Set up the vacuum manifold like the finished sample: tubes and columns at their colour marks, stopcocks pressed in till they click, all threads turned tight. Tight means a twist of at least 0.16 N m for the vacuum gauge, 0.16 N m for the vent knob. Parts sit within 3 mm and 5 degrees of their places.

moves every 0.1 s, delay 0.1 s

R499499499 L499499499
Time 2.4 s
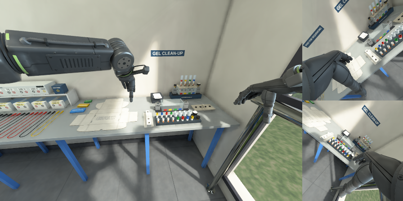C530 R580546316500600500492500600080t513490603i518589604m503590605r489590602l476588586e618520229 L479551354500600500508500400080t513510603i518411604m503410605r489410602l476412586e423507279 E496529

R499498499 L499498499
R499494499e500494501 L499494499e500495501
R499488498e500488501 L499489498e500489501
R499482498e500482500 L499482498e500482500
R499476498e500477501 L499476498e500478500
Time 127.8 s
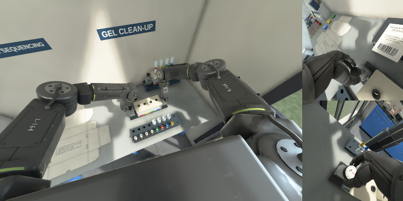C556 R526654362492596527527528408038t513513605i520564605m505564605r492534556l482532550e559566322 L462654338527596505595472515025t513481605i520443605m505442605r492467556l482467550e427566295 E486556

R499500498500504500500t500499500m500495500 L500500499500504500500t500500499i500501500m500505500
R499500498500514500500t500509499i499496499m500496499r500500499l500500499 L500500499500514500500t500495499i499502500m500502500
R498499498500526500500t501519496i499492498m500493497r500500497l501500498 L500500500500526500500t501485496i499506498m500505498r500500498l500500499
R498499499500542500500t502527493i498489497m499490496e504503499 L500500501500542500500t501477493i498510497m500508496l501500498e493490500
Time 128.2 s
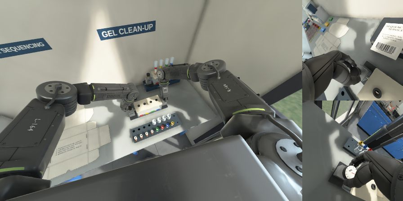C556 R526654362495596527518528406036t512513605i520562605m506562605r492534555l482532550e559567322 L462654338527596502596472506024t513481604i520444606m505444606r492467556l482467550e426566295 E486556

R497499499500556500500l501501498 L500500502500556500500t500482495i499509497m500507497r500500497
R497499499500564500500t503526493i499488498m499489497r500500498l501500498 L501499502500564500500l501500498e482493495
R497499499500568500500r500500498 L501499501500567500500t501481495i499509497m500508497r500500498l500500498
R497499500500568500500r500500498l500500498e523494496 L502499501500568499500t502480494r500500498l500500498
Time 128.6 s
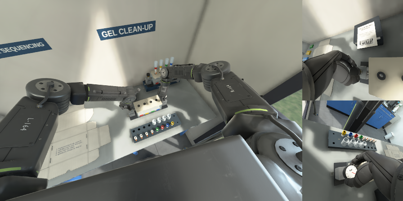C556 R525654362513596524457527414034t512515604i520562605m505562605r492534552l483533547e563567322 L462654338523596484580472447022t513479604i520444605m505445605r492467553l483467548e422563294 E486556

R497499501501569500500 L503499500500569499500t502479494i498510497m500509497r500500498l500500498
R498499501501569500500t504525493r500500498l500500498 L503499500500569499500t502477492i498511497m500510496r500500498e483497493
R499499501501569500500 L503499499500568500500t502476492i498512497r500500498l500499498
R500499501501568500500 L503499498500568499500i499512496r500500498e487503493
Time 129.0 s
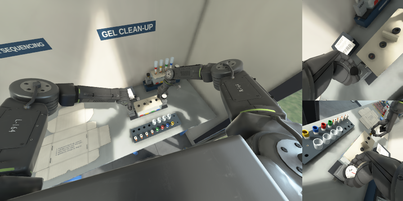C556 R525654363528596505406528483034t512515604i521561605m505562605r492534550l482533545e573563320 L463654338501596472506472404021t513479604i520444605m505444605r492467550l482467545e414561291 E486556

R501499501501568500500t504525493i498487497r500501498l500501499e515489497 L503499498500568499500r500499498l500499498
R501499501501567500500e510489498 L503499497501567499500
R501499501501566500500e509497497 L503499497501566499500
R502499500501566500500e505501498 L503499496501567500500
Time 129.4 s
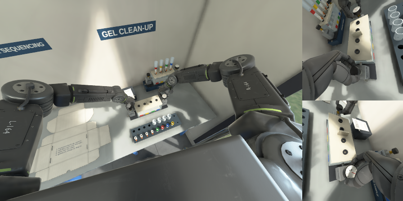C557 R525654363524596486417528548034t512515604i520562605m505562605r492534548l482534544e578560319 L463654338483596477442472423021t512479604i521445605m506444605r492466548l482466543e413560290 E486556

R502499500501568500500 L502499496500568500500m499511496r500499499l500499499
R503499500501569499500 L501499495500569499500
R503499500501568499500 L501499495500569499500
R503499499501563499500e487508504 L500499495500565499500
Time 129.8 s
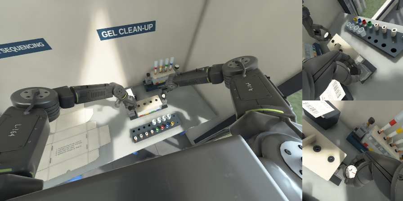C557 R525654363506596473477528593034t512515604i520562605m505562605r492534548l482534544e579560318 L463654338472596496405472488021t513479604i521445605m505445605r492465548l482465543e413567289 E486556

R503499498501557499500 L500499495500558500500m500510496r499499499
R502499498500546499500 L500499496500547500500e521505508
R502499498500536499500 L499499496500537500500
R502498498499530499500t506525494r499501499l500501499 L499499496500531500500
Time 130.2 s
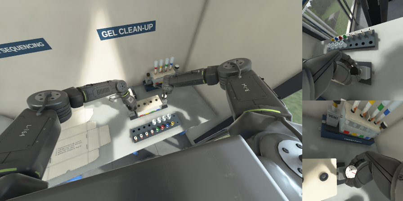C557 R526654363489596475538527588034t511515604i521562605m505562605r492534548l482534544e577563319 L463654338477596514417473549021t514479605i520445605m505446605r491464547l482465542e419572290 E486556

R502498498499526499500 L499499496500527501500e514499505
R501498498499521500500 L499499496500522501500e513498505
R500499498500498500500 L500499498500497500500e501503499
Rt509526493i497488497r500501500 Lt495475492m500508497r500499500e497504497
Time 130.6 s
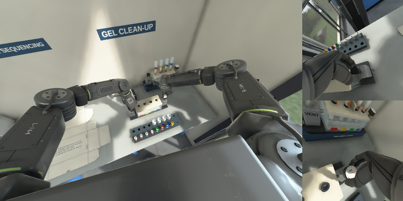C557 R526654363483596479560528575034t510514605i521561605m505562605r491535547l482535543e574565319 L464655337482596519433473569021t518479605i520445605m505447604r491464547l482465542e423571292 E486556

hold
hold
hold
R501499498499508500500 L499499497500508501500
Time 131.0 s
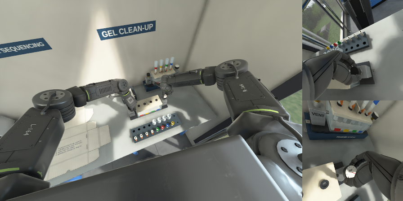C557 R526654363485596478554527580034t513515605i520561605m505562605r491536547l482535543e575564319 L464654338481596518427474563021t516479605i520445605m505446605r491464547l482465542e422572291 E486556

R501499498499516500500 L499499496501516502500t496475491i498511497
R501499498499522500500 L498500496501523502500
R502499498500522500500 L498500496501525502500
R502499498500516500500 L498500496500526502500t494476491
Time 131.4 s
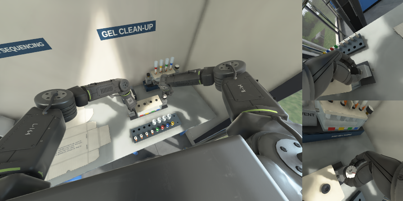C557 R526654363481596480567527569033t512515605i520561605m505562605r491536547l482535543e574565319 L463654337484596522440473575021t516479605i520445605m504446605r491464547l482465542e423572292 E486556

L498500497500525501500e513499505
L499500497500519501500
L500499498500512501500t491476491
hold
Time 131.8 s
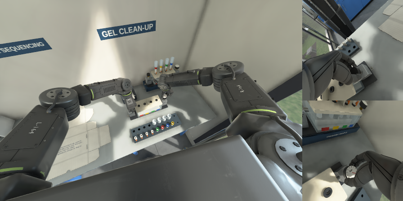C557 R526654363479596483573527562033t512515605i520561605m505562605r491536547l482535543e573566319 L463654337490596525462473588020t518479605i520446605m504446605r491464547l482465542e426572293 E486556

R501499498 L500499498501503501500
L500500498501503501500t489476491
hold
Lt488476491
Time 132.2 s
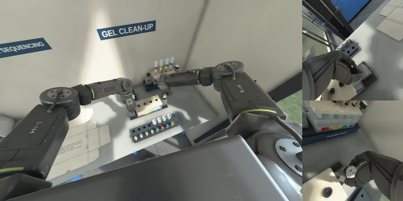C557 R526654363479596483573527562033t512515605i520561605m505562605r491536547l482535543e573566319 L463654337490596525464473589020t518479605i520446605m504446605r491464547l482465542e427571293 E486556

hold
hold
L500499498501509501500
L500500498501515501500
L500500498500514502500
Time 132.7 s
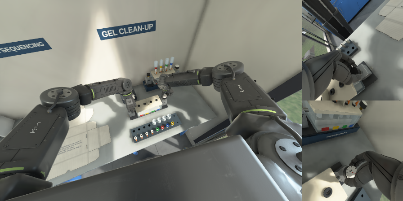C557 R526654363479596483573527562033t512515605i520561605m505562605r491536547l482535543e573566319 L463654337491596526467473590020t516479605i520446605m504446605r491464547l482465542e427571293 E486556

hold
hold
hold
L500499497501508500500e504495502
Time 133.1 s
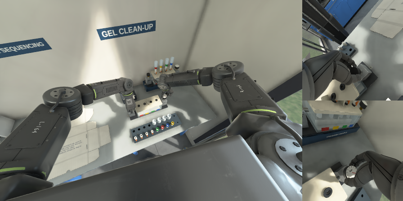C557 R526654363479596483573527562033t512515605i520561605m505562605r491536547l482535543e573566319 L463654337493596526477473594020t516479605i520446605m504447604r491464547l482465542e428572293 E486556

Rt509525493i497487497 L499499497502514500500
L499499497502514500500e506493505
hold
hold
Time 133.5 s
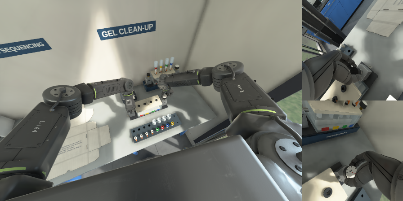C557 R526654363479596483573527562033t512515605i520561605m505562605r491536547l482535543e573566319 L463655337497596528488472595020t517479605i520445605m504448604r491464547l482465542e429569294 E486556

Li500510497m502506498
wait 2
Rt504513498i499494499m500494499 Lt494488497i499505499m500503499
R501498498t499500500i500500501m500499500 Lt499500500i499500500m499500500
Rt500499500i500501500m500501500 L499498498t499501500i499499500m499499500
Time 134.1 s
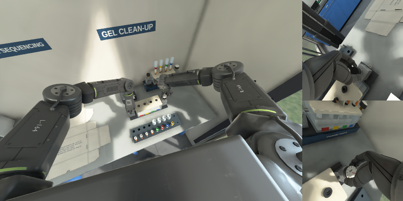C557 R526654363479596483573527562034t513514605i520561605m505562605r491536547l482535543e572566319 L463655337498596528489472595021t518480605i521445605m505447605r491464547l482465542e429569294 E486556

R501496498t500499500i500501500m500502500 L498496498501500501500t499501500i499498500m500498500
R500484498t500499500i500502500m500502500 L496487496501496501500t499501500i500497500m500497500
R499470496t500498500i499502500m500503500e506482502 L493477492502490501500t499502500i500497500m500497500
R492463489500496500500t500496500i499506500m500505500r500500501l500500502e504471504 L489476488503475501500t497504499i500495500m500493500r500502502l500501503
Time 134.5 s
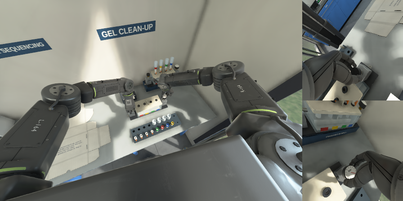C557 R526651363479596482574528562039t512512605i520563606m505564605r491536547l482535543e574563320 L462652336496596529487471595026t518482605i520443605m504445605r491464547l482465542e425566294 E486556

R485467480501490499500t500497500m500504500r500497503l500499503e501471504 L485481484505460502500t496502499m501494500r500501502
R480480473501484498500t500499500r500498505l500498505e498480503 L483488482505449502500i500497500m501495500r500502506l501502505
R478494470502480498500r500499503 L482491481505444502500t497499500r500500504l500501502
R477504469502477498500r500500502l500500503 L482492482503443502500i500499500r500500502e466484483
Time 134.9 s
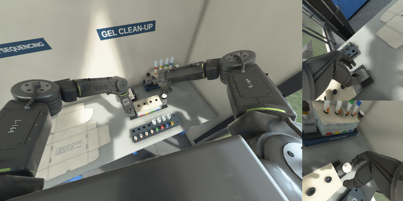C556 R522642358481597482568526569047t512509605i519569606m505569605r491534550l481534546e574556321 L458646333483594529454466582033t514485604i520439605m505438605r491465550l482466545e415561292 E486556

R477508468503476498500r500500502l501500501 L482491482502443501500r500500502l500500501e468484482
R477509468503476498500l501500501 L481491482501443499500e468483480
R477510468503477499500r500500502l501500501 L480491483500442498500e469485478
R478510468503477499500r500500502l500500501 L479492483500443495500r500500502l501500501e469484476
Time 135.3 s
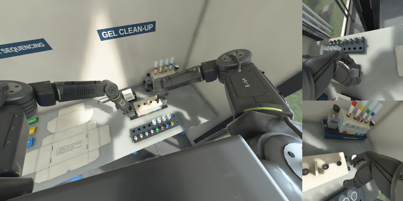C556 R515644348489598481547522586046t512510605i519569606m505569605r491534553l482533549e572557322 L451644326465593514414462533034t513484604i520438605m505438605r491466553l482467547e403556285 E486556

R477509468503477499500l500500501 L479491482500443493500l501500501e469487472
R478510467503476499500e490505503 L479492482502444491500l500500501e464496463
R477509468503476500500r500500501e488512501 L479491482504444490500l500500502e464501456
R478510467503476500500e488514500 L479492481507444489500e463507451
